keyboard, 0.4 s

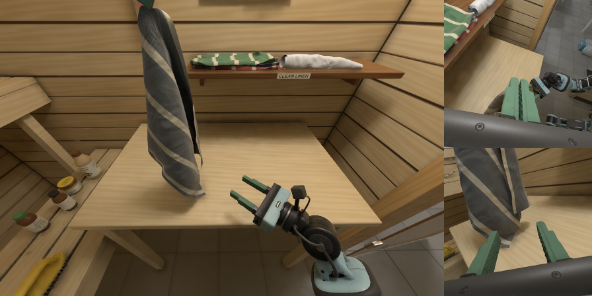R 54 370 243, -79 1 62, 62 -1 79, 53. L -114 -21 313, 82 56 14, 18 0 -98, 2. Base. Head 0 42. Camera 1261, 0 67 74, 100 0 0

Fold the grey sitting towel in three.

L> z3
